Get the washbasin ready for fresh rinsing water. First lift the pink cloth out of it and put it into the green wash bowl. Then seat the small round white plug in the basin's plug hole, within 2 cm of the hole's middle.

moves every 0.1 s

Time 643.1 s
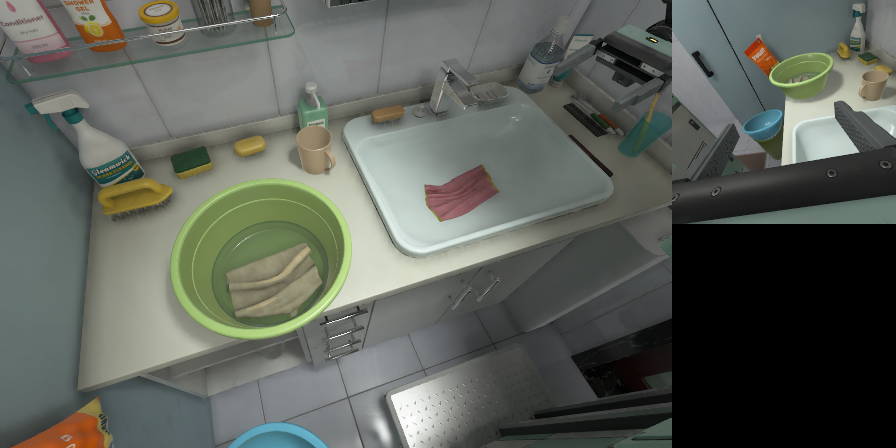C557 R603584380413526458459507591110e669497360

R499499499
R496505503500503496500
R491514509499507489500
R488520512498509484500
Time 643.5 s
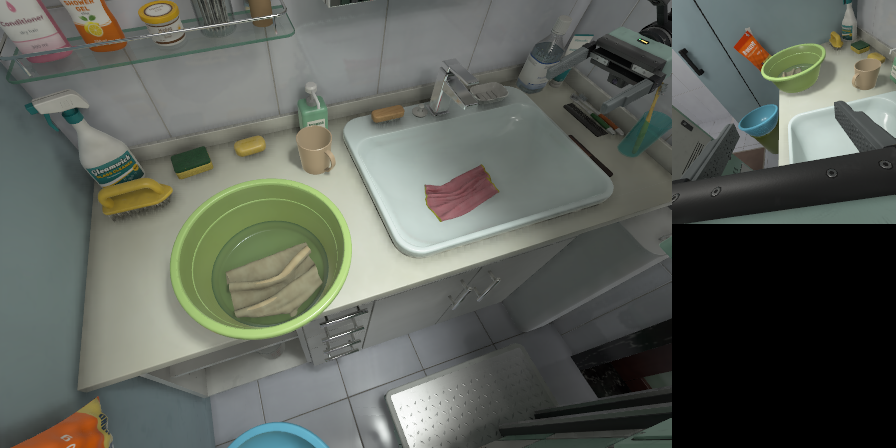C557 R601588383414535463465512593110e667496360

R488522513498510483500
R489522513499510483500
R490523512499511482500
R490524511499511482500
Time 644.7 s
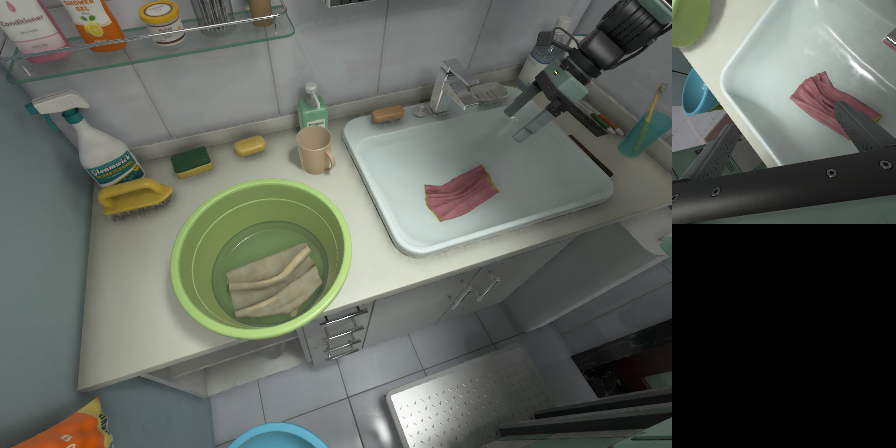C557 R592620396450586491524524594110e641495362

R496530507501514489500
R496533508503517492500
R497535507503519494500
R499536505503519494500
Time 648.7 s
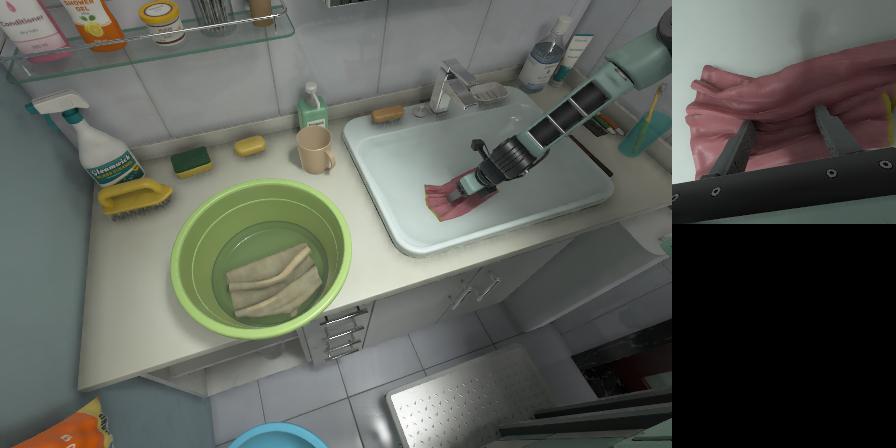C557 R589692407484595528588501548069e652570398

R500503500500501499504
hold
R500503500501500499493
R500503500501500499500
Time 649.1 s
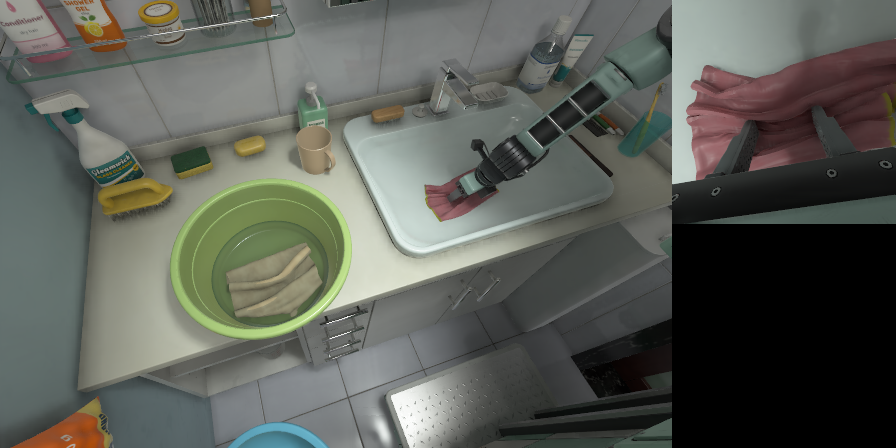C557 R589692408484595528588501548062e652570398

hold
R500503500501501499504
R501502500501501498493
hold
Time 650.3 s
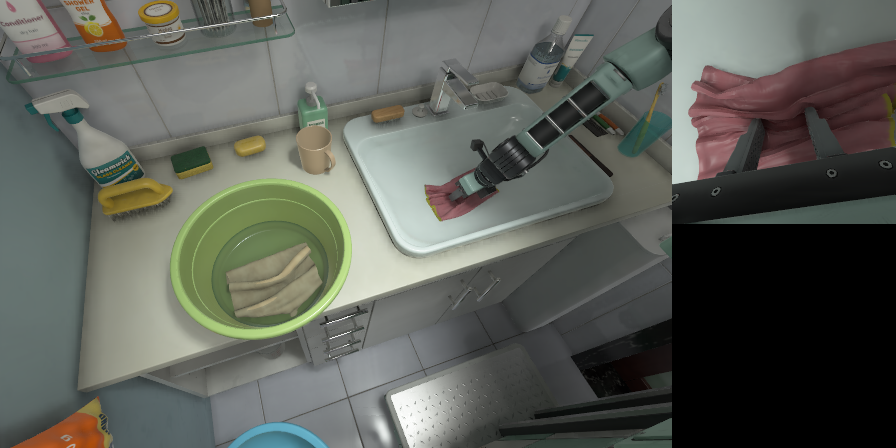C557 R589692407484595528588501548041e651570398

R501502500500501499493
R500502500500500499493
hold
hold
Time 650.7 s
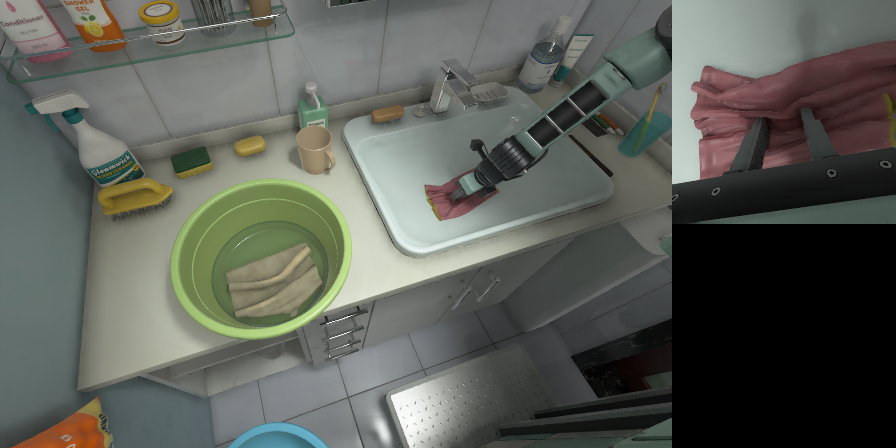C557 R589692408484595528588501547039e651570398

R501502499501500500493
hold
R500502499500500499493
R501502500500501499493
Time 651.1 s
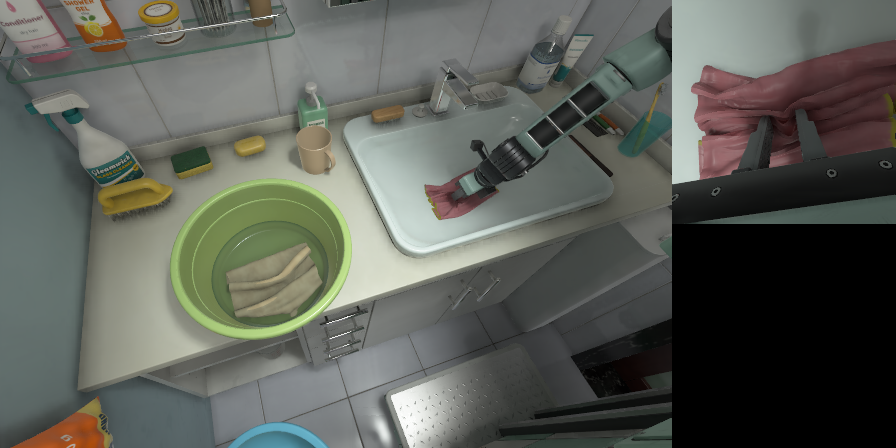C557 R589692408484594528588501548028e651570398

hold
R501501499
hold
R500501499500500499493
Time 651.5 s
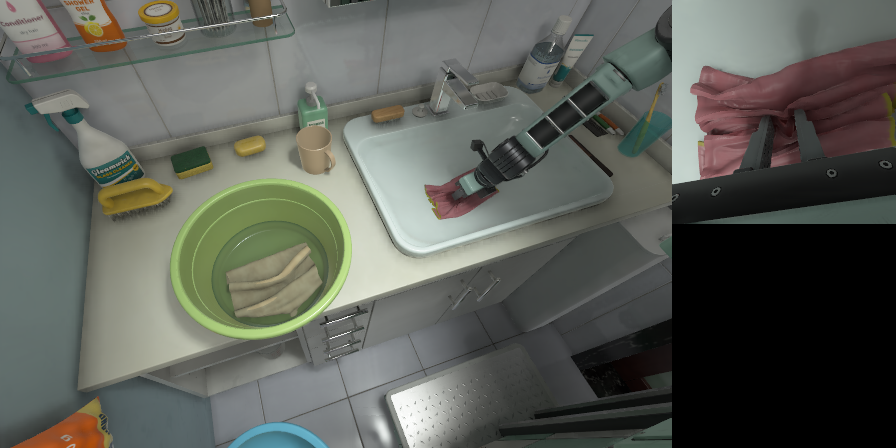C557 R589692408484595528588501547021e651570398

R500501500500500499493
hold
hold
R501501499501500500504
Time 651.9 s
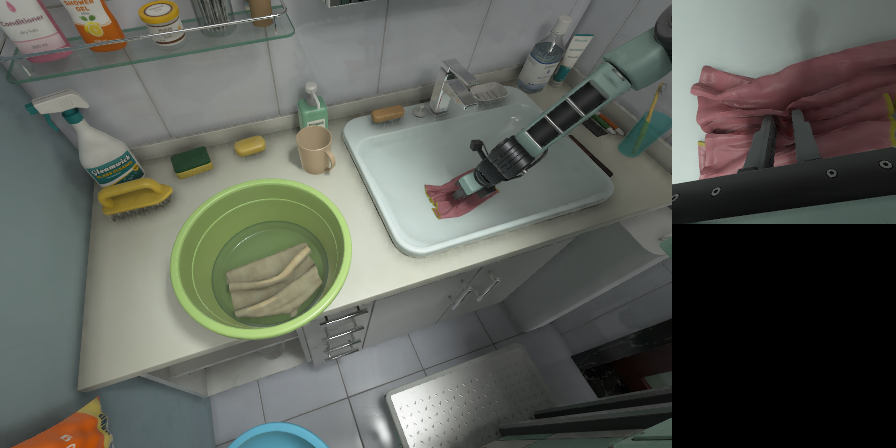C557 R589692408485595528588500547014e651570398

R501501499501500500495
hold
R500501499500500499495
hold
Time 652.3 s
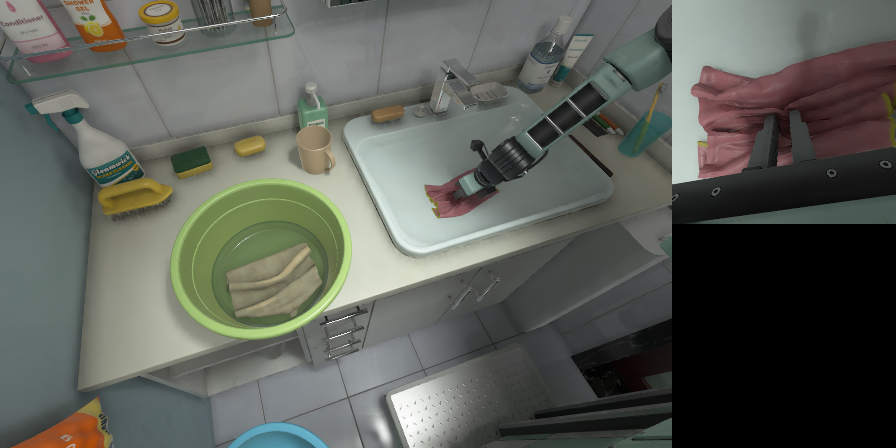C557 R589692408484595529588500547015e651570398

hold
hold
hold
R501501499500500500497
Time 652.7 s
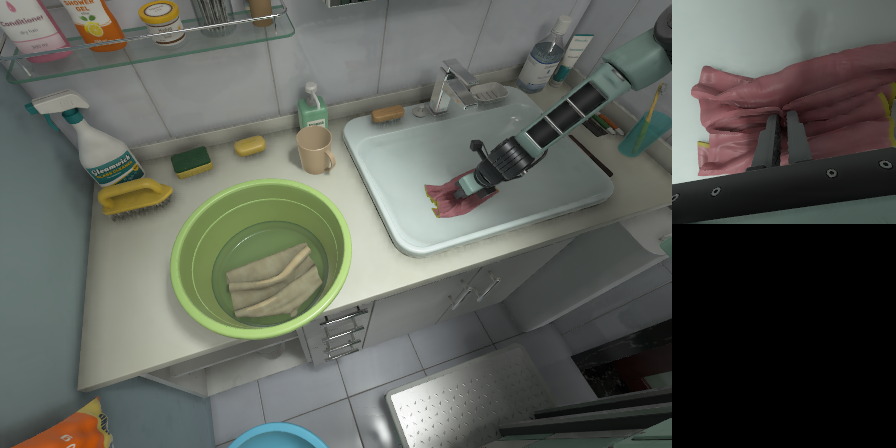C557 R589692408485595529588500547009e651570398

hold
R500501499500500500497
R500501499500500500497
hold
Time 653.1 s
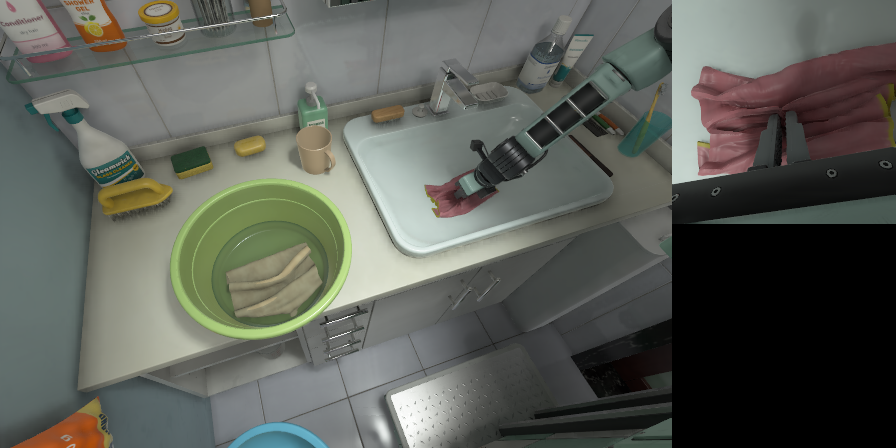C557 R589693408484595529588500548007e651570398

R500501499500501500497
R500499498
R500488497500499499500
R500473495500497499500
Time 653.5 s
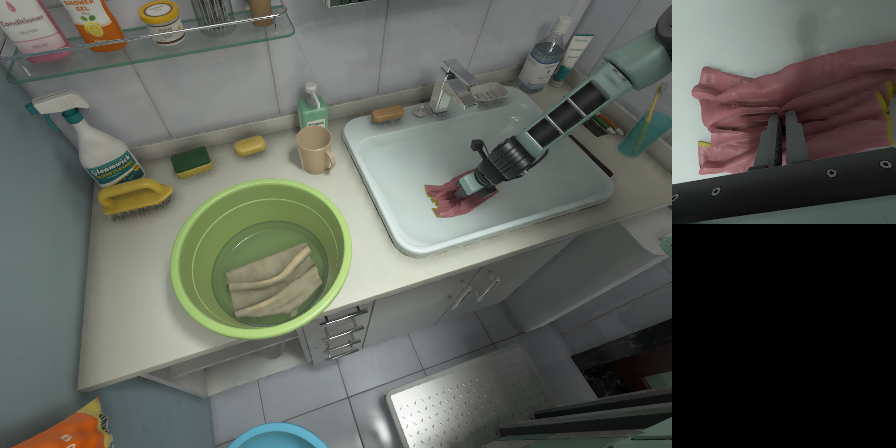C557 R589692408485595529588500547006e651569398

R497456494500496500500
R496447492500496500500
R493444490500496500500
R489444488499496500500
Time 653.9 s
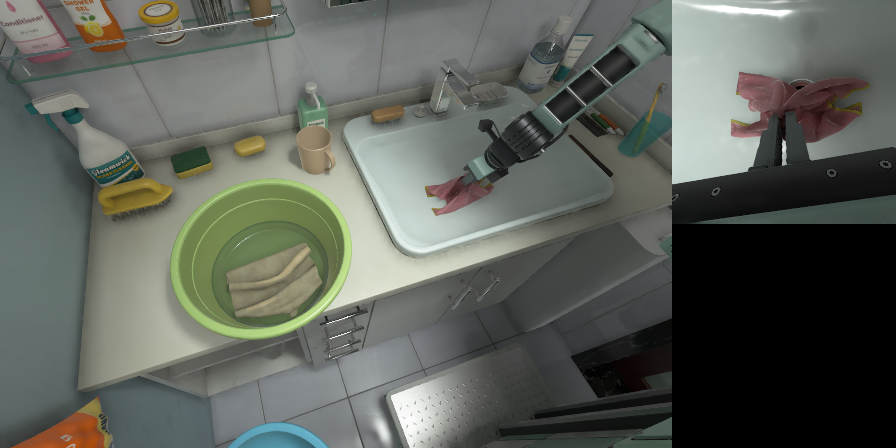C557 R588674405483595528586500552006e651550396

R486444487499496500500
R484444486500495500500
R482446485500495500500
R481449485500496499500
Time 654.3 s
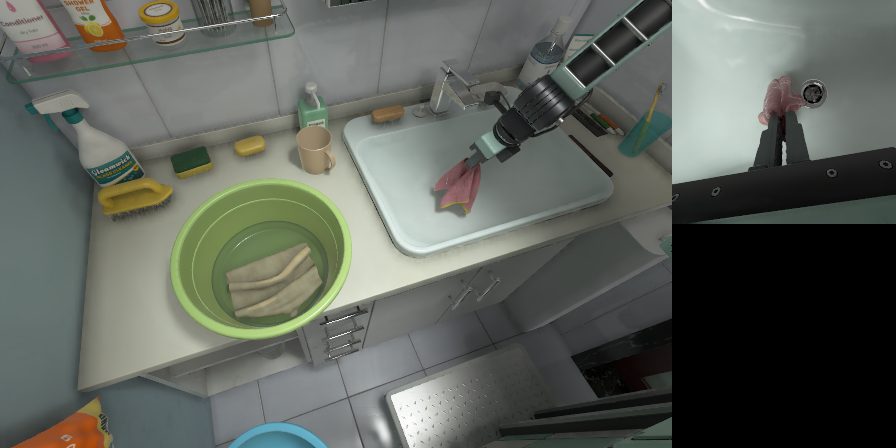C557 R582648399481595526582500558006e647527388

R483458487500497499500
R487468490500497500500
R492482494
R497492497
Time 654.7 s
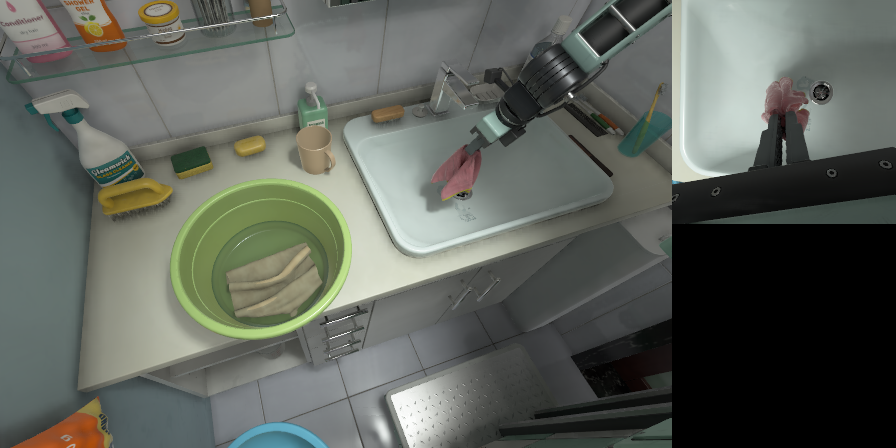C557 R576635395481595525579500561006e643515381

hold
hold
hold
hold
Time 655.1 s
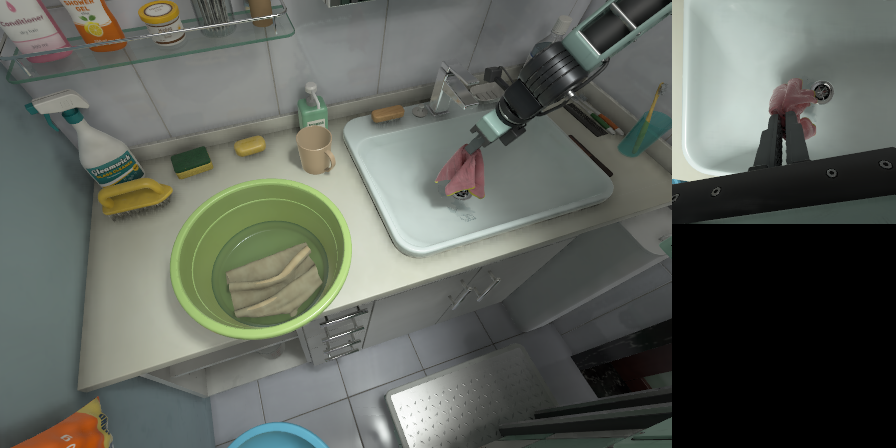C557 R576635395481595525579500561006e643515381

hold
hold
hold
R492488495500497500500e499494496
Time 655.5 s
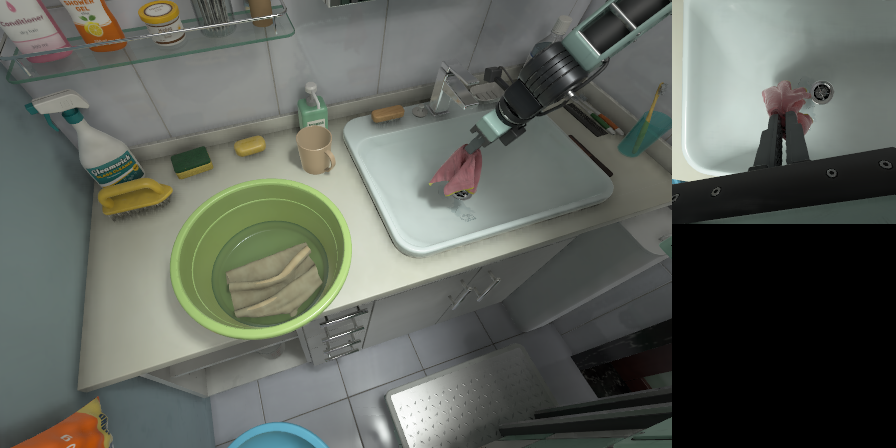C557 R576635395481595525579500561006e643515381

R483476490500495500500e496486490
R475465485501494500500e492480484
R469460482501493500500
R465458480500492500500
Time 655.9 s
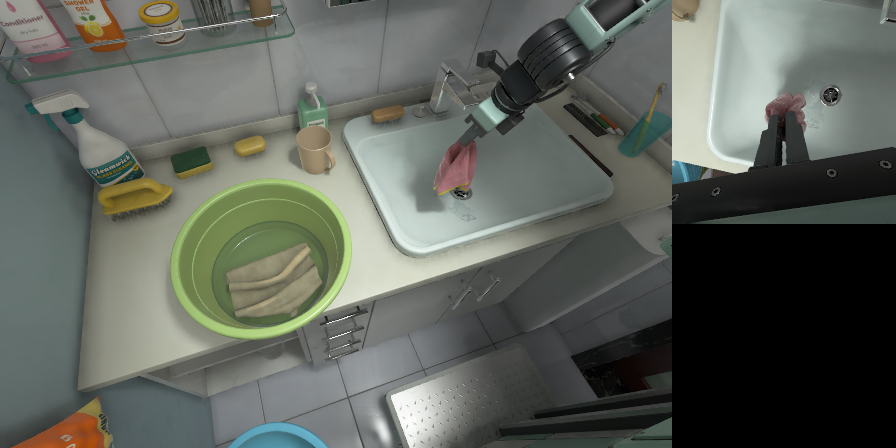C557 R566622390478595524574500567006e641507375

R463461478500491500500
R461463477500491500500
R459466477500492501500
R457469476500492501500
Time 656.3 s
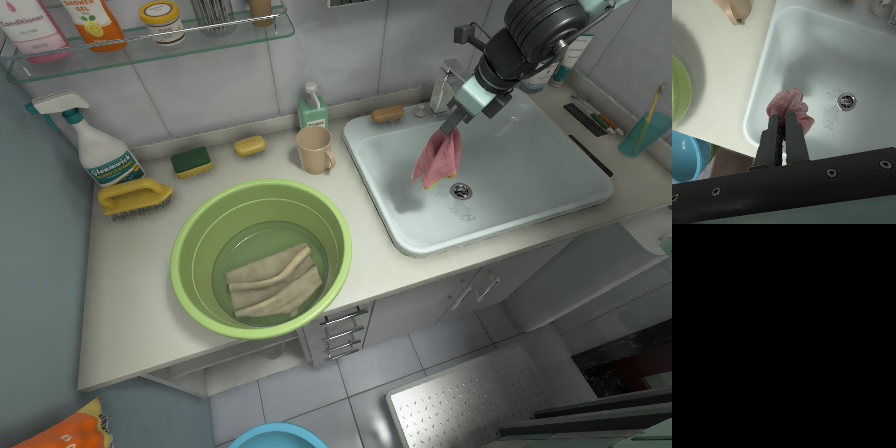C557 R551607382476595521566500575006e635503370

R455472474501491501500
R454475473501490501500
R453478472500490501500
R452483473500491501500
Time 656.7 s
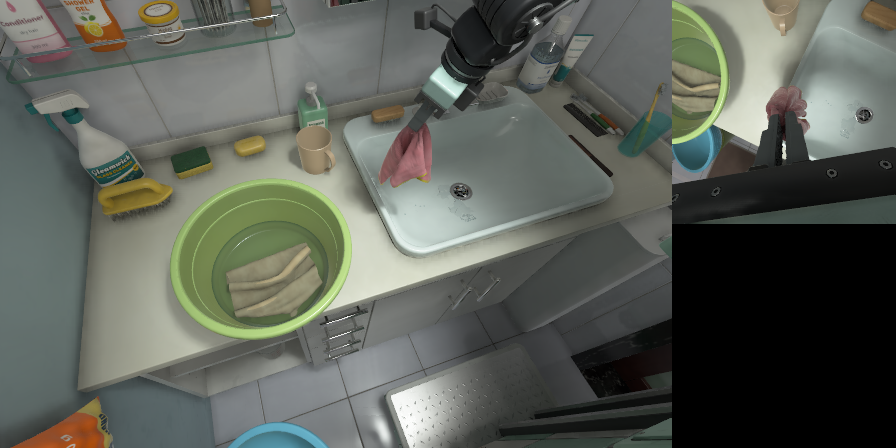C557 R532596371472594518555500583006e624504369

R450486472501491502504
R450489471501490502500
R450492471501490502500
R450495471501490501500
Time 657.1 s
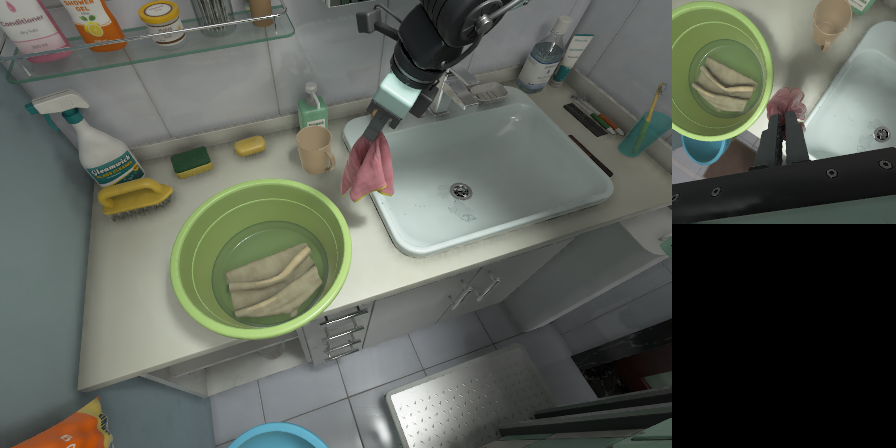C557 R511592360468594515543500590006e609510367

R450497471501490501500
R450499471500491502500
R450501471500491502500
R451506472501490502500
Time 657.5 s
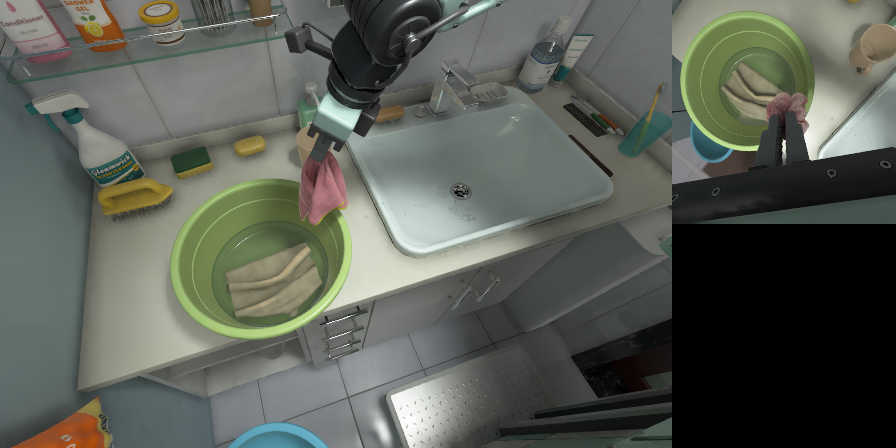C557 R489592348465593511531501595006e591519362

R453513472501490502500
R456522474501491502500
R461530478501493502500
R469540482
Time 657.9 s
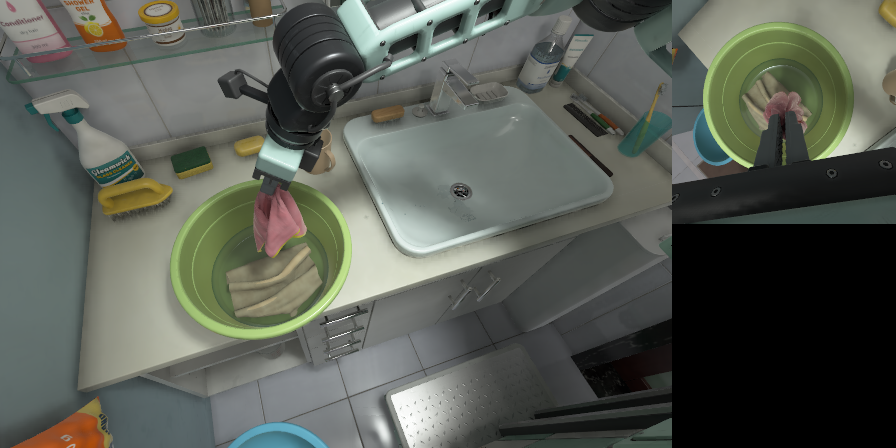C557 R471601337462592507518500598006e575532354

R477548486
R486552492
R493554495
R498553498
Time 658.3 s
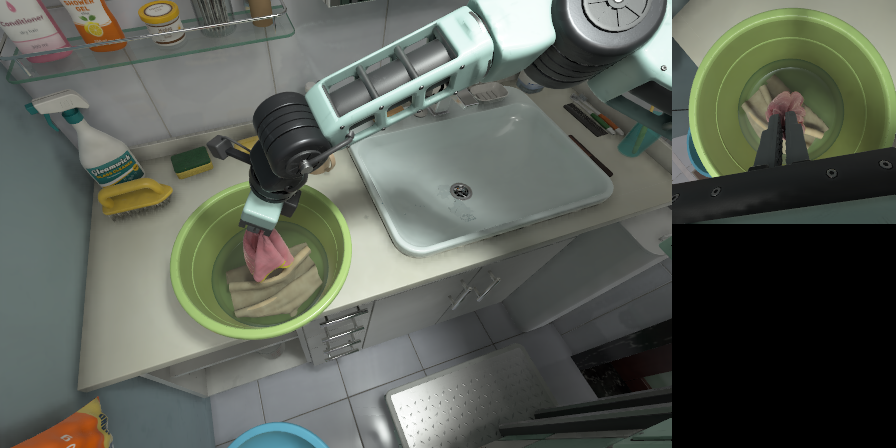C557 R464622334462592507517500598006e566546350

R500551499
R501543500
R501537499
R500531499
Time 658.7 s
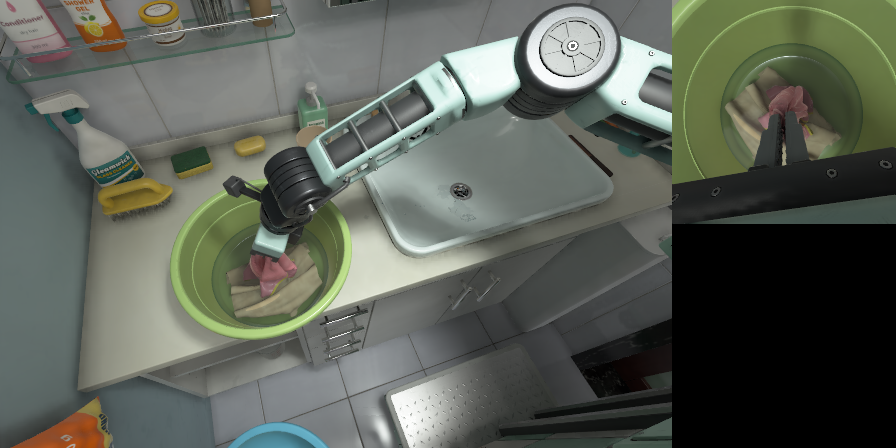C557 R464641333462592507517500598006e563557349

R500527499
R501516499
R501505500
hold
